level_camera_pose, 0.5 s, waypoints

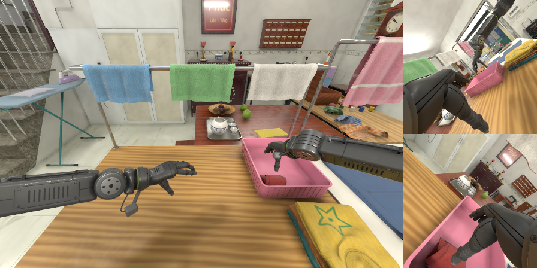R 285 406 451, 0 99 14, -5 -14 99, 81, tips 13 -8 104, 17 86 105, 3 87 105, -10 87 102, -23 83 88. L -61 388 321, 53 81 26, -72 59 -37, 81, tips 12 11 103, 18 -89 104, 3 -89 105, -11 -90 102, -24 -88 86. Base. Head 0 32. Camera 1328, 0 53 85, 100 0 0
R571601363500599514495486599081t500500500i500500500m500500500r500500500l500500500 L485597330553581526428559463081t500500500i500500500m500500500r500500500l500500500 B500500500 E500500

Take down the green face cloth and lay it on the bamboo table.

R571602363500599514495486599080t500500501i500499500l499503498 L482601347533587537429549450081t500499500 E500505
